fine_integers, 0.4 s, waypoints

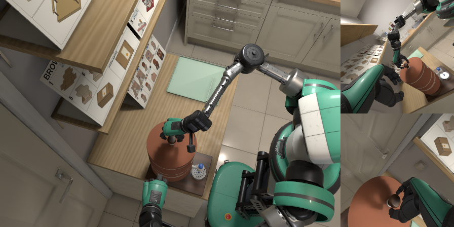R 506 61 398, -1 -1 -100, 99 11 -1, 27, tips 15 18 125, 15 76 125, 7 44 67, -10 41 60, -21 40 54. L 485 298 520, 19 -25 -95, -4 97 -26, 24, tips 15 -27 124, 23 -67 125, 6 -66 125, -10 -40 66, -22 -40 59. Base. Camera 382 484 1556, 13 -42 -90, -96 -29 0
50609,6100,39795,20932,23394,-224,2708,1536,1764,12463,1509,7564,12535,669,4379,6740,-994,4106,5989,-2145,3984,5411,48496,29797,51970,-909,29320,-3811,2415,1480,-2726,12400,2340,-6667,12523,616,-6615,12540,-1012,-4014,6595,-2166,-3962,5903,0,0,0

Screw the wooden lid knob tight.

50539,6221,39683,9044,30120,-138,2707,1552,1773,12464,1512,7616,12533,569,4308,7381,-996,4108,6304,-2150,3977,5692,48494,29821,51964,-908,29322,-3801,2379,1504,-2801,12399,2342,-6661,12524,613,-6609,12543,-1015,-4022,6602,-2100,-3966,5852,2,-7,-2
